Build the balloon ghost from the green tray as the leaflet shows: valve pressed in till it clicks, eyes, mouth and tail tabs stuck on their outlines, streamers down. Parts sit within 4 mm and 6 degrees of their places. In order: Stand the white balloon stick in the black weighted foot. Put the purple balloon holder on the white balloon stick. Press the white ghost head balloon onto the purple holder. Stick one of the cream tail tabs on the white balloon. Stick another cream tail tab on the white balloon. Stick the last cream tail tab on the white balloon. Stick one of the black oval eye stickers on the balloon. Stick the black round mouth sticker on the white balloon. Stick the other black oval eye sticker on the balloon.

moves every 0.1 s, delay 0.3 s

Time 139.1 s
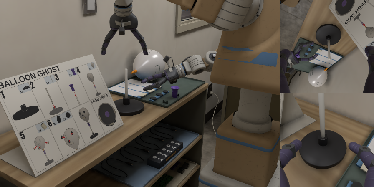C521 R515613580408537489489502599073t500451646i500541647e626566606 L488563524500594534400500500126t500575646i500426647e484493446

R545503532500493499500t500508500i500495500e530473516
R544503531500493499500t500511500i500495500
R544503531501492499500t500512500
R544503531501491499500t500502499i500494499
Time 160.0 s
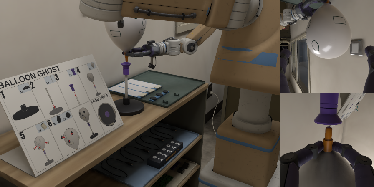C521 R488577571414501449551500414009t500488645i500513646e593542608 L487531529500542591400500500126t500575646i500426647e485508411

R501500500500500502500
R500503500500500504500
R500506500
R500507500499500502500
R501507500
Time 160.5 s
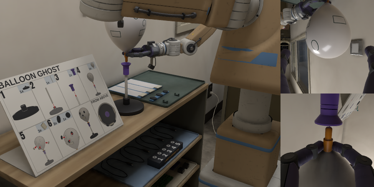C521 R488578571414498449551501414009t500488645i500513646e592544607 L487531529500542591400500500126t500575646i500426647e485508411

R502507500500501501500
R502506499
R502506499
R501505500
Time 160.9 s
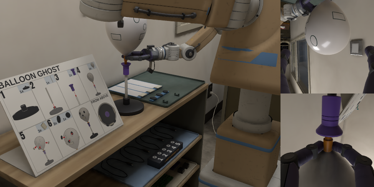C521 R487582571414496449551502414009t500488645i500513646e592549604 L487531529500542591400500500126t500575646i500426647e485508411

R501505500
R502505500
R502507500
R502509500
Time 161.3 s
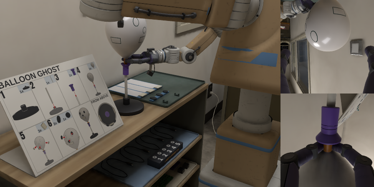C521 R487584571414496450550502414009t500488645i500513646e592552602 L487531529500542591400500500126t500575646i500426647e485508411

R503510500
R503510500
hold
hold
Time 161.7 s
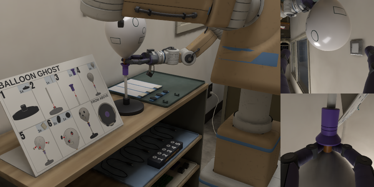C521 R487585571414495450550502414009t500488645i500513646e591553600 L487531529500542591400500500126t500575646i500426647e485508411

hold
R503506500t500511495i500483493
R503502499t500499500i500499500
R503499500t500498500i500502500
R503493500t500496500i500505500
